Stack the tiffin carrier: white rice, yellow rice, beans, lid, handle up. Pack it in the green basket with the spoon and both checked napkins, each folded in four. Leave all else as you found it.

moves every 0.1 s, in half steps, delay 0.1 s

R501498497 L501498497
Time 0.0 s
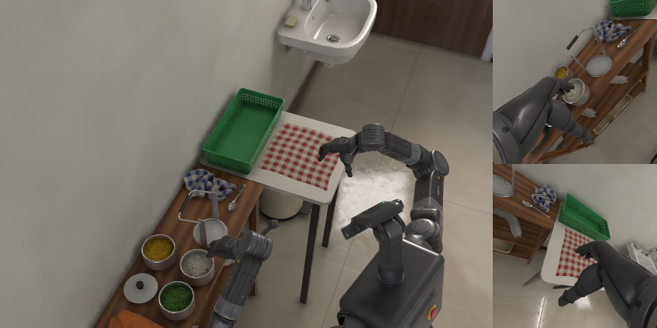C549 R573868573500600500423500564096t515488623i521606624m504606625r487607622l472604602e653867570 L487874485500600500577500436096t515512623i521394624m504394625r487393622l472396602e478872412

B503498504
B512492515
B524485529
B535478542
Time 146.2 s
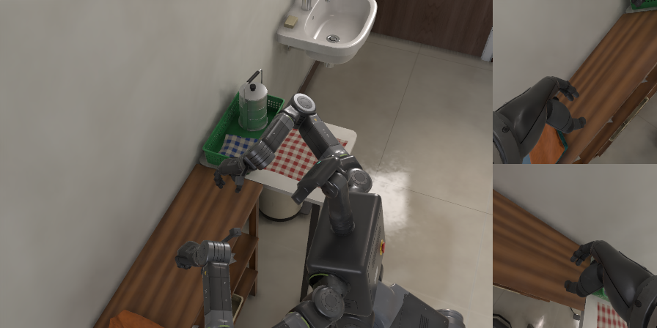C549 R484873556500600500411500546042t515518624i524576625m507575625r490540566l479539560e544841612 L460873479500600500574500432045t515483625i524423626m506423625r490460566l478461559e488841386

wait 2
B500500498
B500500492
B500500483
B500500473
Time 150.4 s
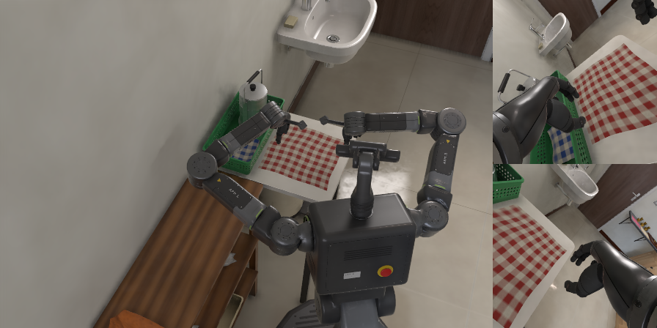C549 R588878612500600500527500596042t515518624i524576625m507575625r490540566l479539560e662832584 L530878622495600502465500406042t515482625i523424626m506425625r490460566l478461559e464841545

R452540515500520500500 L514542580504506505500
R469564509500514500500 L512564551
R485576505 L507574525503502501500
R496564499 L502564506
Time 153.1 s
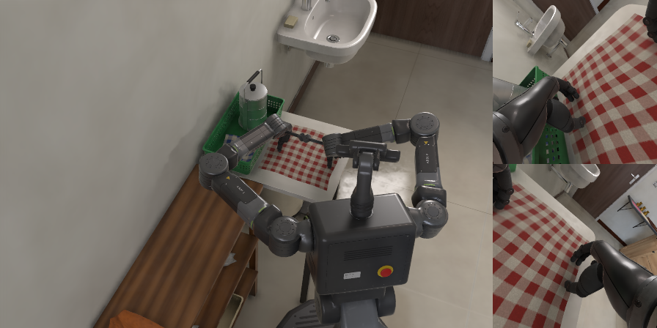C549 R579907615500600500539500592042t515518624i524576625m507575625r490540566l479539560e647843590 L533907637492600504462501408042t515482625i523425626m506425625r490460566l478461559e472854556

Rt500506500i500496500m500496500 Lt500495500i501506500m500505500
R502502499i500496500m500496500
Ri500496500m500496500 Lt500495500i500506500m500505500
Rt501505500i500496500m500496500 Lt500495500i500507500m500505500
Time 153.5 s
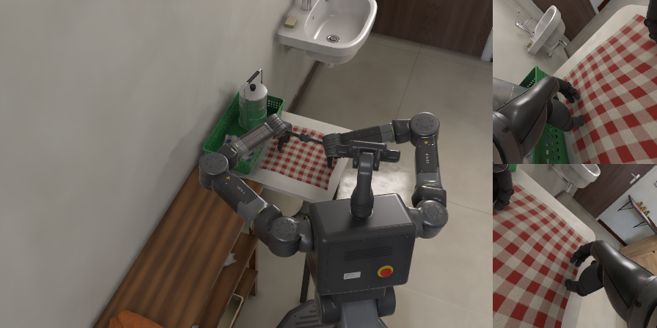C549 R579907615500600500538500592035t514522624i524572625m507571625r490540566l479539560e647843590 L533907637493600504462501408034t515478625i524429626m506429625r490460566l478461559e472854556

Ri500496500m500496500 Lt500495500m500505500
Rt501505500i500496500m500496500 Lt500494499i500507499m500505500
Rt500505500i500496500m500496500 Lt500494499i500507499m500505500
Rt500505500i500496501m500496501 Lt500495500i500507500m500505500
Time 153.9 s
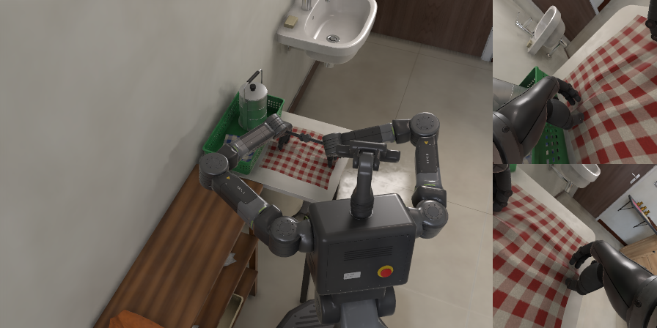C549 R579907615500600500538501592027t515524625i524567625m507567625r490540566l479539560e647843590 L533907637493600504461501408021t515472624i524436625m506436625r490460566l478461559e472854556

Rt500506499i500496500m500496500 L499504496m500505500
Rt500506500i500495500m500495500 Lt500497500i499505500m500505500
Rt500505500i500494500m500495500 Lt500495500i499506500m500505500
Rt500504500i500495500m500495500 Lt500495500i500506500m500505500
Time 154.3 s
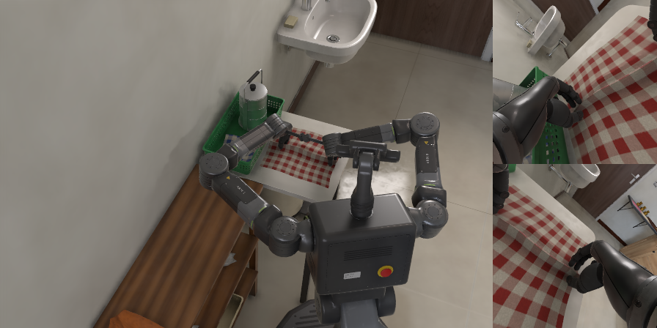C549 R579907615500600500539500592017t515530624i524562625m507561625r490540566l479539560e647843590 L533907637493600504461501408011t515468624i524442626m506442625r490460566l478461559e472854556

Rt500505500i500494500m500495500 Lt500495500i500506500m500505500
Rt500505500i500494500m500495500 Lt500495500i500507499m500505500
Rt500505500i500494500m500495500 Lt500495500i500506499m500505500
Rt501506500i500494500m500495500 Lt500495500i500505499m500505500
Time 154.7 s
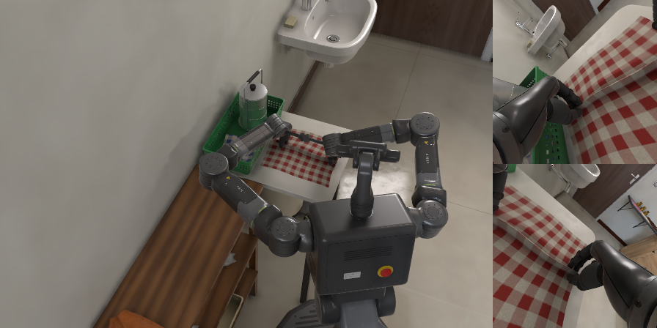C549 R579907615500600500539500592005t514534625i524555626m507555625r490540566l479539560e647843590 L533907637493600504461501408000t515463625i524449626m506448626r490460566l478461559e472854556

Rt501506500i500494499m500495500 Lt500497499i499503499m500502499
Rt500506500i500494499m500495500 Lt500491497i498506498m499505497r500500499l501500499
Rt500505499i499497499m499499499 Lr500500497l501500497
Rt501509497i498495498m499496498r500500499l500500499
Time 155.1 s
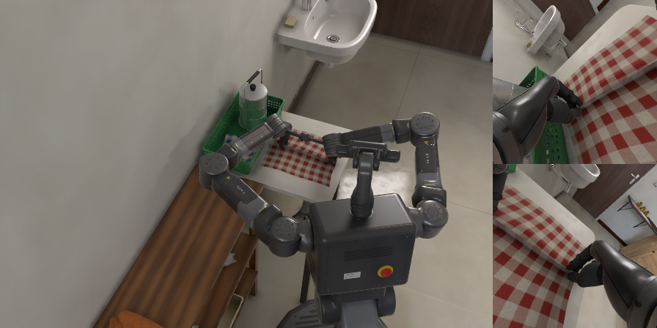C549 R579907615500600500539500592000t515537626i525550626m507551626r490540566l479539560e647843590 L533907637492600504461501408000t515462625i525450626m506449626r490460565l479461559e472854556

Rt501511497i498495498m499495498r500500497l500500497 Lr500500497
Rl501500497 Lr500500497l500499498
Rr500500497
Rr500500497l501501498 Lr500499498l500499498
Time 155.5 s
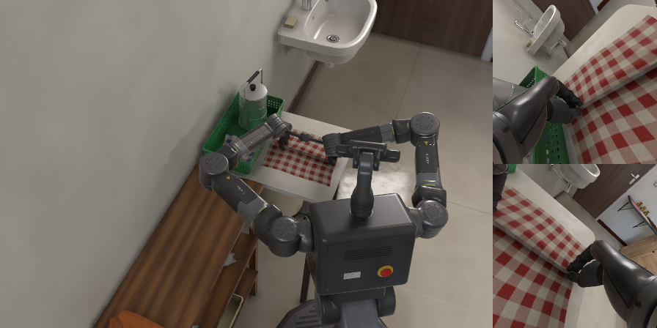C549 R579907615500600500539500592000t514537626i524549625m506551626r490540564l479539557e647843590 L533907637492600504461501408000t515462625i525450626m506450625r491460561l479461556e472854556

Rl500500498 Ll500499498
Rr500501497l500501498 Lr499499499
Rl500501498 Lr499499499
hold
Rr500501499
hold
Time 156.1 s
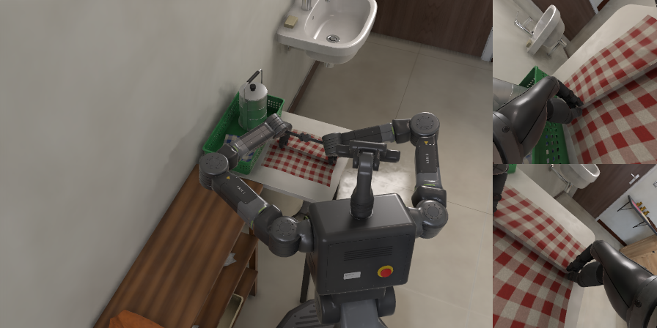C549 R579907615500600500539500592000t514537626i524549625m506551626r490542559l479541553e647843590 L533907637492600504461501408000t515462625i525450626m506450625r490458559l478459553e472854556

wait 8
R506490500 L502490499
R510474505 L505474502
R512450510 L509450507
R515434512e516464490 L511432507e513466508
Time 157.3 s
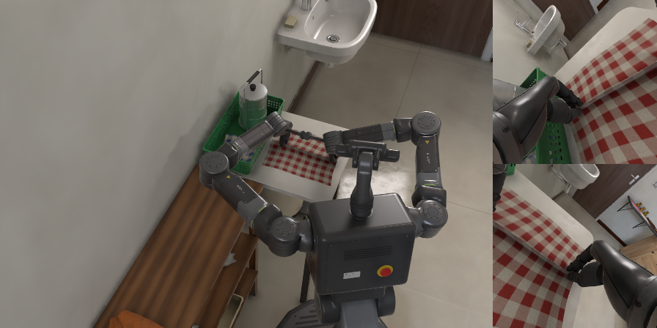C549 R580904616500600500538500592000t514537626i524548625m506551627r490542559l479541553e648842590 L534904637492600503461500408000t515462625i525450626m506450625r490458559l478459553e472853556

R514428510 L511424507499500498500
R512428509 L511426507
R512428509 L508428505499500496500
R510428509 L506428504498500494500
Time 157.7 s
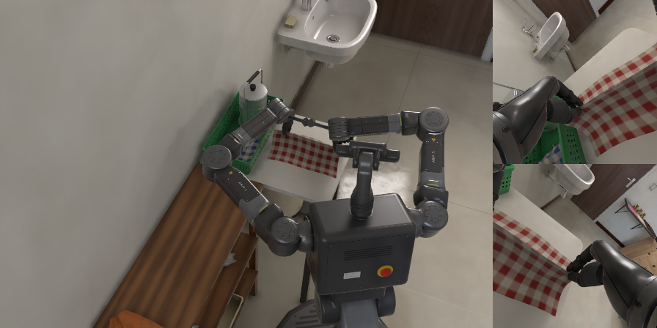C549 R582890618500600500538500592000t514537626i524548625m506551627r490542559l479541553e651835588 L536890639493600503462500408000t515462625i525450626m506450625r490458559l478459553e475847558

R508426505e506464487 L504426505497500492500
R508430504 L506430504495500493500
R508442504 L505442502498500494500
R505460502 L504460501499500496500
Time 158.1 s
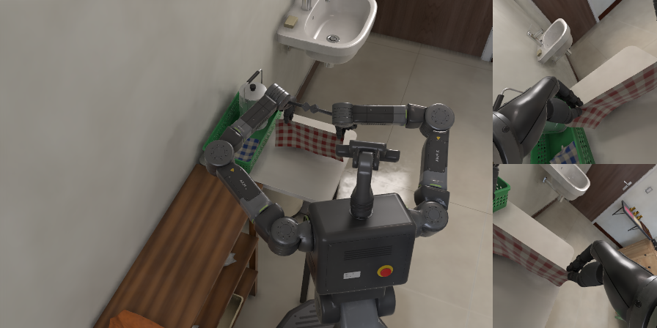C549 R584875620500600500539500592000t514537626i524548625m506551627r490542559l479541553e653828585 L537875640498600501462500408000t515462625i525450626m506450625r490458559l478459553e477842559

R503492501 L503492501e505494502
R501524497502500499500 L499524498499500498500
R498550488506500498500 L495548487503500497500
R492558477509500497500 L489558476508500497500
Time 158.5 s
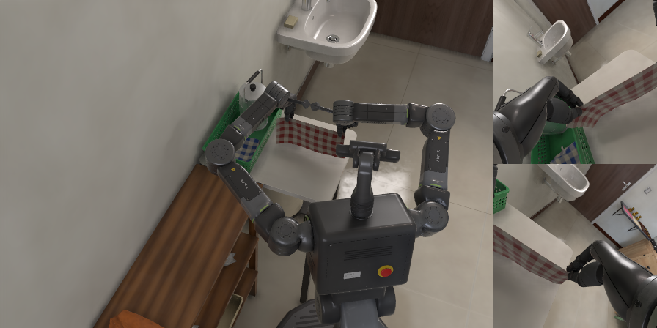C549 R584876620500600501539499592000t514537626i524548625m506551627r490542559l479541553e653827585 L537876640500600500462500408000t515462625i525450626m506450625r490458559l478459553e478840559

R485558465513500495500e478516510 L485558465513500495500
R482556456515500495500e463498505 L482556457517500494500
R482552451514500493500e456486501 L480552452517500494500
R482548449514500493500e449502506 L481550447514500493500
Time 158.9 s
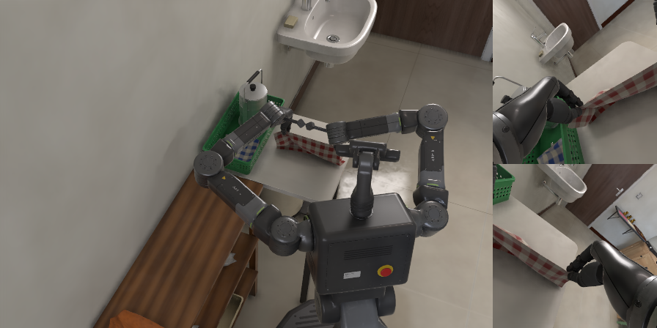C549 R581888614504599510538489592000t514537626i524548625m506551627r490542559l479541553e649830586 L534888633504599510462511408000t515462625i525450626m506450625r490458559l478459553e468848552

R480546445515500495500e445522512 L478548446514500493500
R478542444515500495500 L478542446515500495500
R479542442514500493500 L480540444515500495500
R480538445514500493500 L480538444514500493500
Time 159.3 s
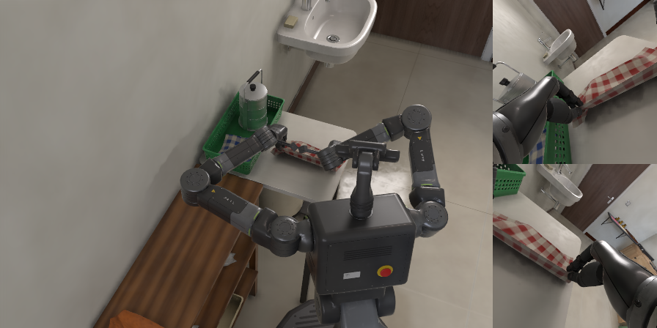C549 R577897603508597521538478590000t514537626i524548625m506551627r490542559l479541553e638832588 L530897623508597521463522410000t515462625i525450626m506450625r490458559l478459553e458855540

R483536449513500495500 L482534449512500493500
R484528457511500496500 L484528457511500496500
R489522464509500497500 L489522464508502497500
R491518469508500497500e457510494 L491518469506502498500
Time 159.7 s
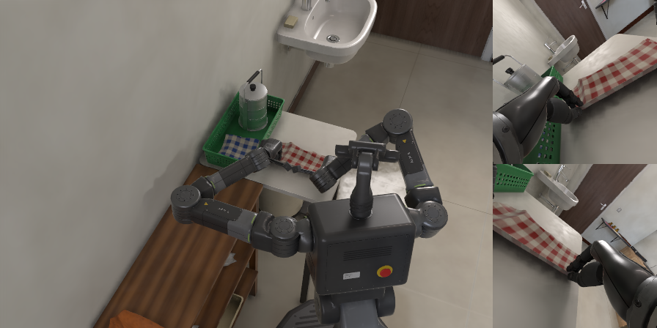C549 R573904594512595530537468587000t514537626i524548625m506551627r490542559l479541553e624837588 L526904613512595530464532412000t515462625i525450626m506450625r490458559l478459553e451861528

R496510482t501507497i499501500m500499498r500500501l501500501 L496508482504500499500t500495498i499501499m501499499r500500501l501500501
Rt501499499i500509501m500507499r500500502l500500502 Lt500503499i500490501m501492500r500500503l500500503
Rt501493499i500511500m500512499r500497504l501498504 L502500499t500508499i500488500m500487500r500500504l500500504
Rt501492499i501516500m500513499r500497504 Lt500509500i500484500m500488501r500499503
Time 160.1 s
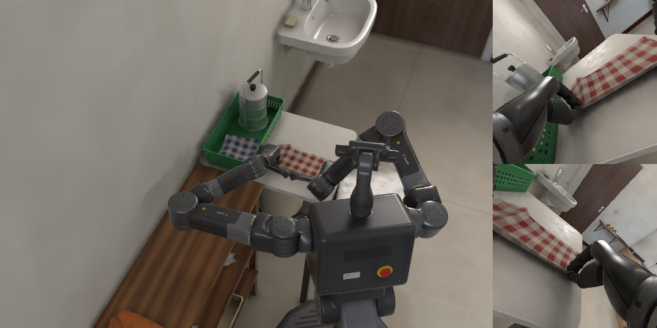C549 R572906591513594532536465586001t514537625i524552626m506555625r490541561l479541555e618838588 L525906610513594532464534413001t515463624i524448626m507445625r490458561l478459555e450863523

R501498497i500511500m500507500r500498503l500499504 Li499491498m500493500r500500502
Rt500494500i500506500r500500502l500500502 Li500495499r500500502l500500501
Rt500495501 Lt500503501i500499500l500501501
Rt500495501r500501501l500500501 Lt500504500r500501501
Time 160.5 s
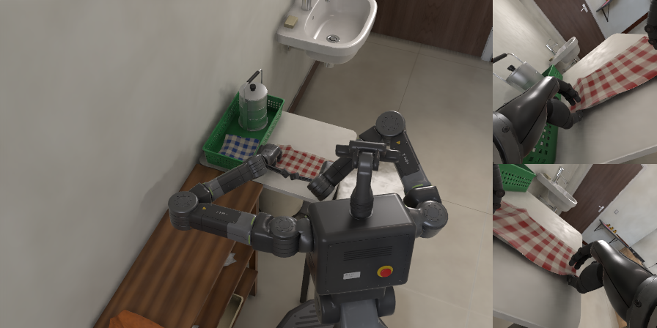C549 R572906591513594532536465587018t515531624i524565625m506564625r490539565l479539559e619838588 L525906611513594532464534413018t515469624i524436625m506436625r490458564l478459558e450863523

Lr500501501
Rt500495501r500501501 Lt500504501l501501501
Lr500501501
R501498497 L501496497
R499486492t500494501e494484494 L499486492t500504501
R498472488t500491501i500503500m500504500e495472491 L499472485t500507501i500497500m500497500
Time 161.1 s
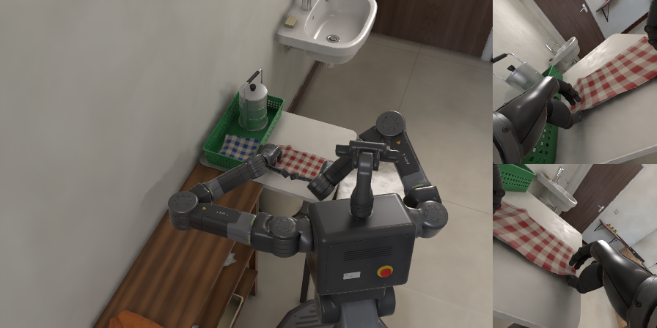C549 R572906591513594532536466587020t515529624i524565625m506564625r490540566l479539560e619838588 L525906610513594531464534413020t515471624i524436625m506436625r490460566l479461559e450863523

R508456487496498501500t500489500i500508500m500509500e510450486 L503456484496494501500t500509500i500492500m500491500
R526452489492496503500t500489500i500513500m500514500 L509452484492484501500t500511499i500488500m500487500
R544454499487494505500t500487500i500517500m500516500e563426481 L523458492485476501500t500508499i500490500
R558466509482492504500t500485500i500518500m500517500e589432482 L530472500482470502500t500504500e524476559
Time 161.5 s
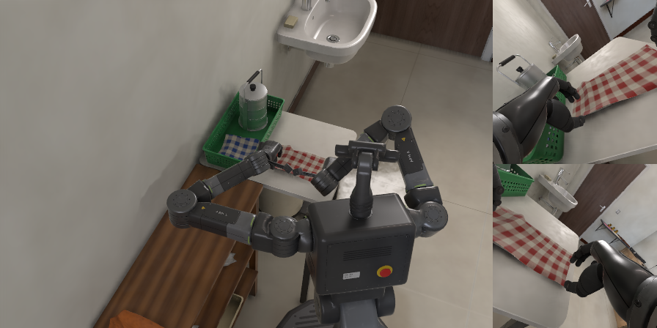C549 R574898588511595529535469589044t515516625i524575625m506575625r490540566l479539560e621830586 L525898607511595529471531410041t515481624i524426625m507425625r490460566l479461559e449860523

R564470513482490504500t500483500i500518500m500518500e607464491 L534476505482468502500
R564474513481490505500t500483500i500517500m500518500e621496499 L532476505482466502500
R564474513481490507500t500484498i500516499m500517500 L531478504480468503500
R562472514483492506500t500490498 L531476504482468502500
